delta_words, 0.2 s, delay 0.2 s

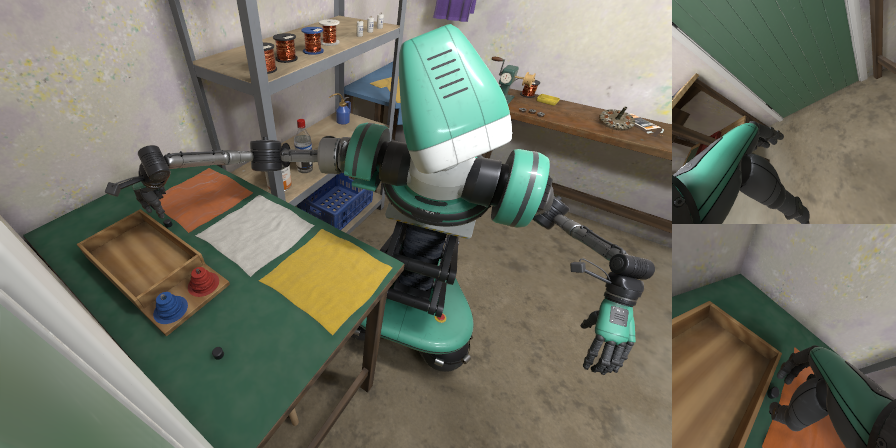R -523 622 729, 0 100 1, -78 -1 62, 34, tips 15 22 124, 24 71 125, 7 71 125, -10 40 66, -21 39 60. L 622 804 410, 0 100 0, 39 0 92, 96, tips 15 12 123, 21 -106 124, 4 -106 125, -13 -107 122, -28 -104 102. Base. Camera 1488, -1 68 73, 100 1 0

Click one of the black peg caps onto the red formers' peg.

R left 3 down 39 away 31 cw 5 open 1t500500500i500500500m500500500r500500500l500500500 L right 0 B500500500
